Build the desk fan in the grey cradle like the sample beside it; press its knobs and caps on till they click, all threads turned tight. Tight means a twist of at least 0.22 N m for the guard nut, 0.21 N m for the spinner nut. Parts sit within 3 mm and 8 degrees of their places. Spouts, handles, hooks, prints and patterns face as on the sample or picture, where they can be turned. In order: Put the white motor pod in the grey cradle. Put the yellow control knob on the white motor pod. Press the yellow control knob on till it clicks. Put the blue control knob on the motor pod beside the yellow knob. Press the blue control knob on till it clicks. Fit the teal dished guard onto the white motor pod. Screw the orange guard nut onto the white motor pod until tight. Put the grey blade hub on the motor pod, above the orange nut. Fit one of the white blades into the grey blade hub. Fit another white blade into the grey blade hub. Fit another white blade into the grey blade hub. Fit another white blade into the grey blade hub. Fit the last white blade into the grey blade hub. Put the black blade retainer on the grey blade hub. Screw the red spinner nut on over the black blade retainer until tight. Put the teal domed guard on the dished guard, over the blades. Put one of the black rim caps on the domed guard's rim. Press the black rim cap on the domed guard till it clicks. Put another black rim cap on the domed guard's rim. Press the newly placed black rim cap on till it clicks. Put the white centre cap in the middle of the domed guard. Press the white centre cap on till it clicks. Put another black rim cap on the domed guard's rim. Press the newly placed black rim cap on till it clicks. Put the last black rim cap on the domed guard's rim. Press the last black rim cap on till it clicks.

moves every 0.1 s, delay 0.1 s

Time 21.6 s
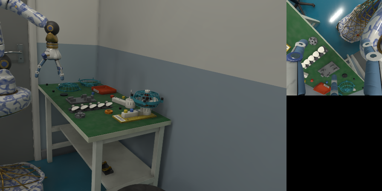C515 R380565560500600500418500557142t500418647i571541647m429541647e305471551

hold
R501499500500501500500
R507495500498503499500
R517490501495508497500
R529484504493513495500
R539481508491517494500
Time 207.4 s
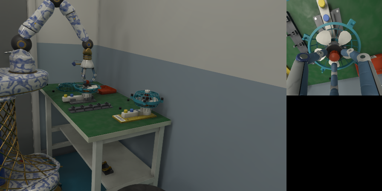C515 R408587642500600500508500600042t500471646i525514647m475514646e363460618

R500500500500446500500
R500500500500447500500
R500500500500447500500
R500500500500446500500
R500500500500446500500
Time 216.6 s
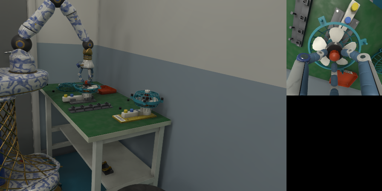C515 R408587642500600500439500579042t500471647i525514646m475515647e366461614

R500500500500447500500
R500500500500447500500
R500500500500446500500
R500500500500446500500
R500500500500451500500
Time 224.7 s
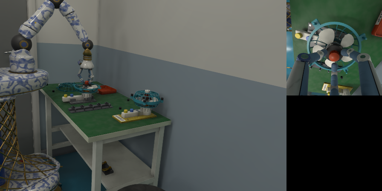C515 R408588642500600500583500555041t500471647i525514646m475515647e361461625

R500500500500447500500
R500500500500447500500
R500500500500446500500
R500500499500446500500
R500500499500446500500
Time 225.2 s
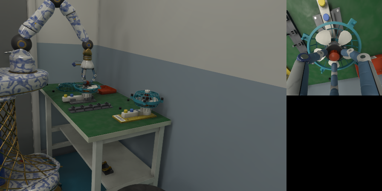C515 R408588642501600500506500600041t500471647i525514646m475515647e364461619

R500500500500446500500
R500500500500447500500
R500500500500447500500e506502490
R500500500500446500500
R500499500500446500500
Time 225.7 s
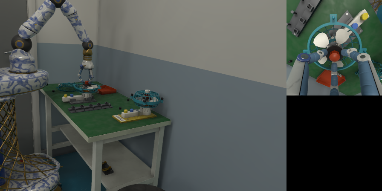C515 R408588642500600501418500557041t500471647i525514646m475515647e368461611

R500499500500446500500
R500500500500447500500
R500500500500450500500
R500500499500469500500
R499500500500490500500
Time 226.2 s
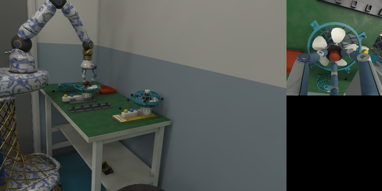C515 R408588642500600500408500461041t500471647i525514646m475515647e372463604

hold
R500500500
Rt500504500i498499500m502498500
R500501500t500506500i496498500m504497500
Rt500506500i496498500m504497500
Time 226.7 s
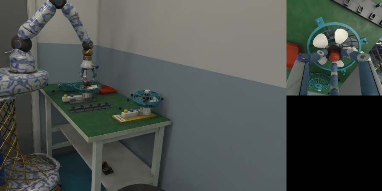C515 R408588642500600500412500453038t500473647i524514646m476514647e372463603

R500501500t500506500i496498500m504498500
Rt500506500i496498500m504498500
Rt500506499i496498500m504498500
Rt500500499i496498500m501500500
Rt500502499i500499500m501499499
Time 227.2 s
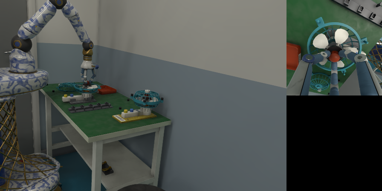C515 R408588642500600500412500453027t500480647i519511647m481511647e372463603

Rt500509496i492495496m509494495
Rt500515494i486492492m516491492
Rt500515493i485492492m516491492
Rt500514494
Rm515490493
R499500499500503500500t500516493i483490491m518488491
R499500499500522500500t500518492i481489489m520487489
R500500499500542500500t500519491i480489489m521487488
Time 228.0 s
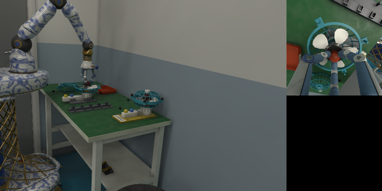C515 R408589642500600500406500466023t500481647i517509646m482510646e372463604

R500500500500551500500
R500499500500553500500
R500500499500552500500
R499500500500552500500
R499499500500553500500
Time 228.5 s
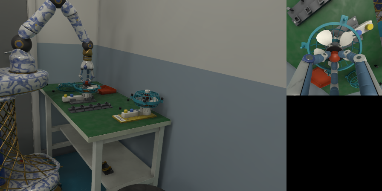C515 R408589642500600501419500559023t500482647i517510646m483511646e368461612

R500500500500552500500
R500500500500552500500
R500499500500552501500
R500500500500552501500
R500500500500553500500
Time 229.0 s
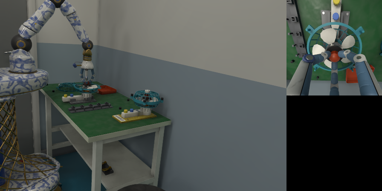C515 R408589642500600501506499600023t500482647i517510646m483511646e364461619

R500500500500552500500
R500500500500551500500i480488488m520485488
R500500501500552500500
R500500501500553500500
R500500500500553500500
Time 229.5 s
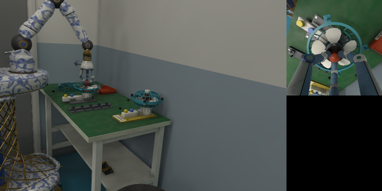C515 R408589642500600501587499548023t500482647i517510646m482510646e360461627

R500500500500552500500
R500500500500552500500
R500500500500552500500e491505518
R500500500500552500500
R500500500500553500500
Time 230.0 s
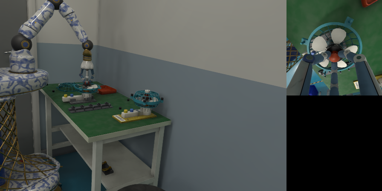C515 R408589642500600500588500453023t500482647i517510646m482510646e356463635

R500500499500553500500
R500500500500552500500
R500500500500552500500
R500500499500552500500
R500500499500552500500
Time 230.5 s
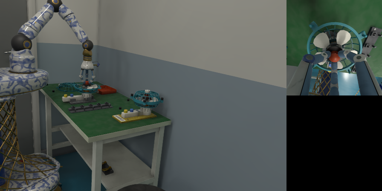C515 R408589642500600501508501400023t500481647i518509646m483510646e352467644

R500500499499550500500
R500500500499539500500t500516492i481492490m516487490
R500500500500526500500t500518492i478493489m516484489
R500500499500519500500t500519491i476494488m516481488
R500500499500518500500i475496488
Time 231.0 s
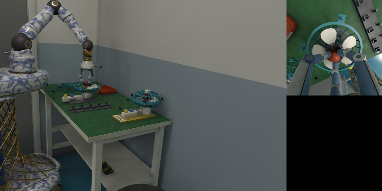C515 R408589642500600501446501416023t500482647i520505646m485513646e349471650

R500500499500518500500i474498488m515480488
R500500499500518500500
R499500499499513500500i473499487m515479487
R499500499499509500500
R499500499500507500500i472501487m514477487
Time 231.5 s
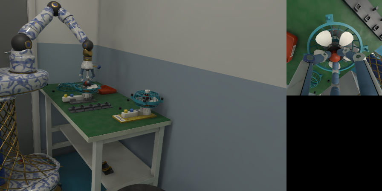C515 R408589642500600500425500433023t500482647i520505646m485513646e348472653

R499500499500506500500
R499500499500506500500
R500500500500499500500
Rt501518491i473499487m514477487
hold
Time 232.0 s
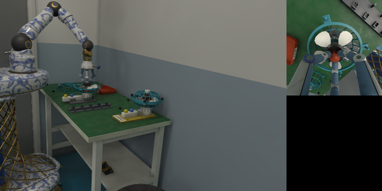C515 R408589642501600500423501436023t500482647i518508646m484512646e348473653

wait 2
Rt501512494i483496492m512487492
Rt500503499i496499499m503497499
R499499500t500499500i501500500m500501500
Rt500499500i500501500m499500500
Rt500499500i500502500m498500500
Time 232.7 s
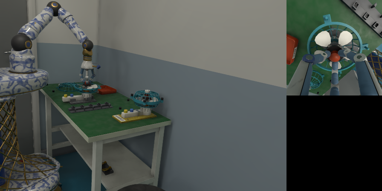C515 R408589642501600500423501436027t500479647i521509647m482513647e348472653

Rt500498500i501502500m497501500
Rt500492499i505504499m494503499
Rt500491499i506505500m494502500
Rt500494499i504503500
Rt500498500i501501500
R500497500
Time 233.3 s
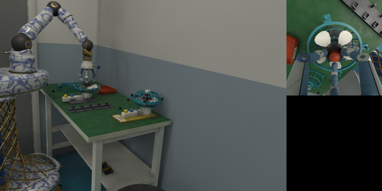C515 R408589642500600500423501436041t500471646i525514646m476515646e348472653

R500490500
R498483502500499500500
R493478508500495500500
R485480517500489500500
R475489529500481500500
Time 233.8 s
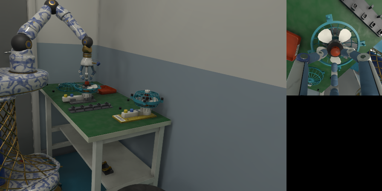C515 R407582644501600500425501433042t500471647i525514646m475515646e343469651

R468498538500474500500
R464505541500469501500
R464509542500467501500
R465513542500467500500
R465515541500466500500
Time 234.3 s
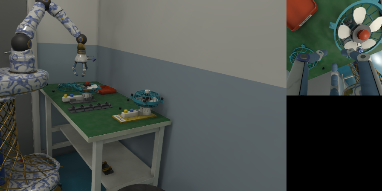C515 R390582664500600500466500406042t500471647i525514646m475515646e331465651

R465517540501466501500
R465519540501466501500
R465521541501467500500
R465522540501469500500
R467521539501471500500
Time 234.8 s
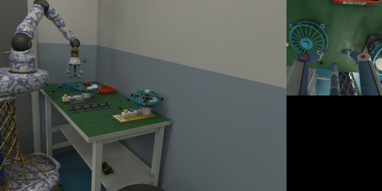C515 R371592688500600500530500405042t500471647i525514646m475515646e325470657

R470519536501474501500
R474516530501480501500
R481512522501486500500
R488507514501491500500
R493504508501495500500
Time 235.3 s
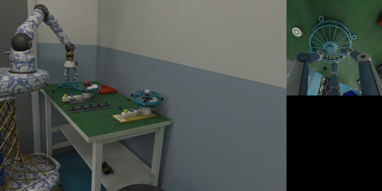C515 R356602707500600500569500428042t500471647i525514646m475515646e320479665

hold
hold
R500499500
hold
hold
hold
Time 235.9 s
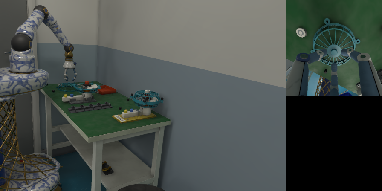C515 R354603708500600501571501430042t500471647i525514646m475515646e320480665

hold
R500507500t500504500i497499500m503498500
R500514499t500505500i496498500m504497500
R500514499499500500500
R500511499t500504499i495498499m505497499
R500507500t500512495i485492493m515491493
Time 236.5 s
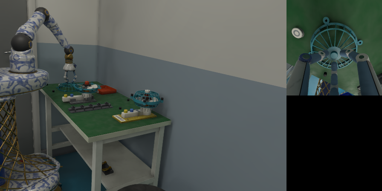C515 R354608708500600500571500430032t500476646i521512646m480512646e321483668

R500504500t500502499i497499499m503498499
R500502500t500496502i504502502m495503502
Rt500493503i508504504m492505504
hold
Rt500498501i501501501
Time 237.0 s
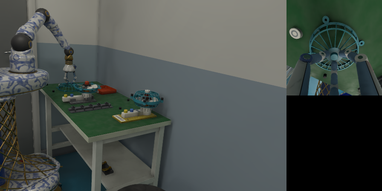C515 R354609708500600500571500430030t500477646i520512646m481511646e321484668

Rt500502500i498499500m502499500
Rt500505500i496498500m504498500
Rt500505500
Rt500500499i496498500m504498500
Rt500499499i496498500m504497500
Ri496498500m504497500
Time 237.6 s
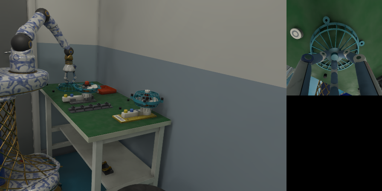C515 R354609708500600500571500430024t500478647i517510646m484509647e321484668

Rt500501500i499500500m501500500
Rt500505499i495498497m505498497
Rt500508497i491495495m509496495
Rt500508497i489494494m511495494
Rt500505498i490495495
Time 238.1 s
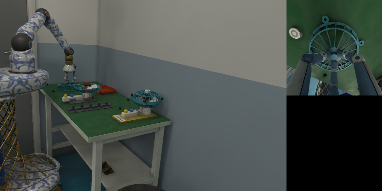C515 R354609708500600500571500430017t500482645i514507646m486507646e321484668

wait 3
R500494500
R501488500
R501479499
R501470498
R505463494
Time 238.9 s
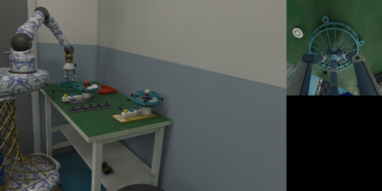C515 R355603708500600500571500430017t500481645i514507646m486507645e320478664

R511459487
R521462476500502500500e504474477
R529467466e509475475
R534473460499502501500e514478476
R538477456499503500500
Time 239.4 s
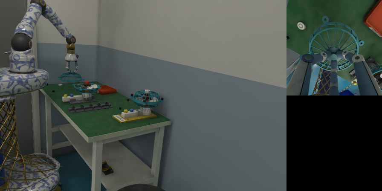C515 R365583695500600501570501428017t500481645i514507646m486507645e323464651

R539479455499503500500
R538479455499503500500
R539479455499503500500
R539480454499503500500
R539480455500503500500
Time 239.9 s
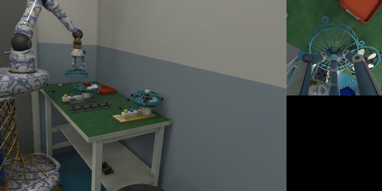C515 R385571670500600501565501424017t500481645i514507646m486507645e332456637

R538480456500503500500
R536484458499503499500i490497495
R532491463499503499500
R526503470499502500500
R520514478
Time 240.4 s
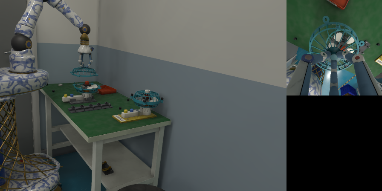C515 R403563647500600501561501421017t500481645i514508645m486507645e340454631

R512523487
R505527493
R502522497500501499500m510497496
R501514500
R500506500
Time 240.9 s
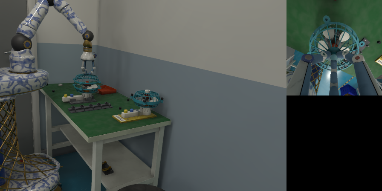C515 R408575641500600500560500420017t500481645i514508645m486507646e347459635

hold
hold
R500500500
Ri491496496m510497495
hold
hold
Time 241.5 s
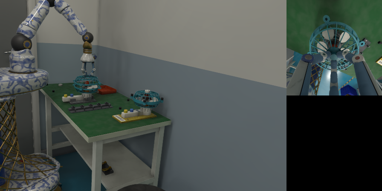C515 R408576642500600501560500420017t500482645i514508645m486507646e348459635

R500500500500499501500i490496495
R501503500499498502500
R501505500499498502500
R500505501
R500504500
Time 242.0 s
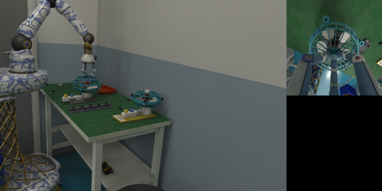C515 R408578641498600500562501421017t500481645i514508646m486507646e349460636

R500505500
R500505500
R500505500
R500504500
R500504500
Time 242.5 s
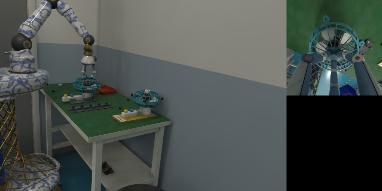C515 R408581642498600500562501421017t500481645i514508645m486507646e351462637

R500505500
R500505500
R500504500
R500499500i491496496
hold
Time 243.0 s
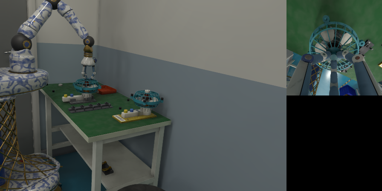C515 R408582642498600500562501422017t500481645i514508645m486507645e352463638

hold
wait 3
R499500500t500503499i494498498m506498498
R499498500t500501500i499500500m501500500
R499491500t500499500i501500500m499500500
R497484502t500498500i501501500m499501500
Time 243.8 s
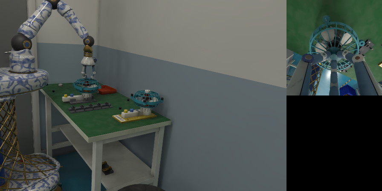C515 R408581642498600500562501421019t500481646i515508646m485507646e351462637

R489482511500499500500t500498499i501501499m499501499
R480485521500497500500t500497500i504503500m495503500
R469493530500495500500t500498501i505503501m495503501
R460502534500495500500t500498501m496503501
R455510533500494500500
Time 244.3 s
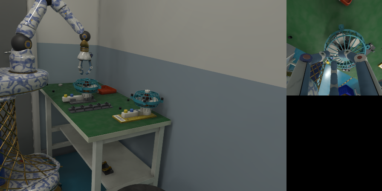C515 R395575655498600500567501425029t500477646i519511646m481510646e339457637

R454516530501493500500
R454522525501494500500m499501500
R454527521501494500500
R454531518501494500500
R455532515500495500500
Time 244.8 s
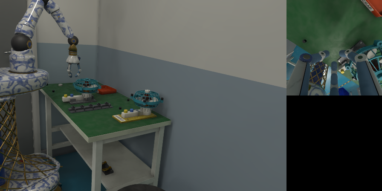C515 R372587668499600500575501433031t500477646i520512647m479512646e332458642

R454532513500495500500
R453532511501495500500
R454531508501495500500
R455529505501496500500
R462524504501497500500
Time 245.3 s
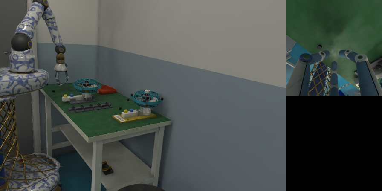C515 R347605675500600500580500441031t500477646i520512647m479512646e325466653

R470518502501497500500
R480512501
R488506501
R494503501500500501500
hold
